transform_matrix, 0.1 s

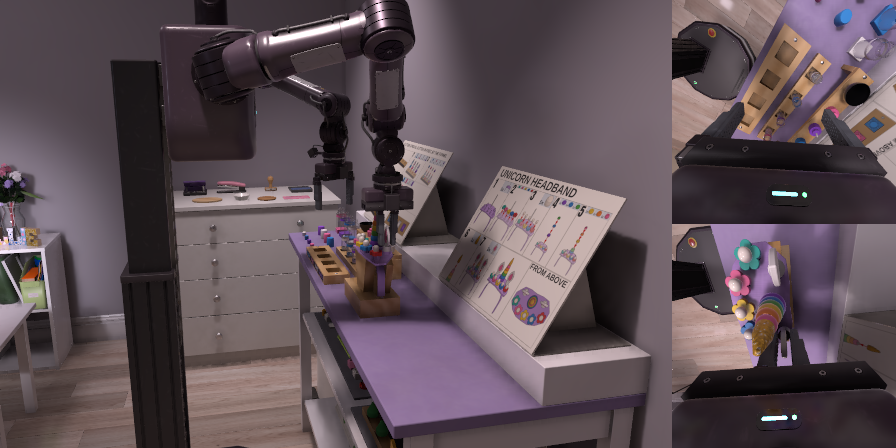R 426 -96 172, 0 0 -100, 100 0 0, 16. L 383 306 183, 0 -1 -100, 87 50 0, 110. Base. Camera 56 -1337 514, 19 95 -23, 98 -20 -1
right matrix: 0.003 1.000 0.002 0.426 1.000 -0.003 -0.003 -0.096 -0.003 0.002 -1.000 0.172; gripper: 0.016
left matrix: -0.502 0.865 0.001 0.383 0.865 0.502 -0.005 0.306 -0.005 -0.001 -1.000 0.183; gripper: 0.110
base: 0.000 0.000 0.000

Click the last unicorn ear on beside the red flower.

right matrix: 0.003 1.000 0.001 0.426 1.000 -0.003 -0.005 -0.096 -0.005 0.001 -1.000 0.172
left matrix: -0.501 0.865 0.002 0.383 0.865 0.501 -0.005 0.305 -0.005 -0.001 -1.000 0.183
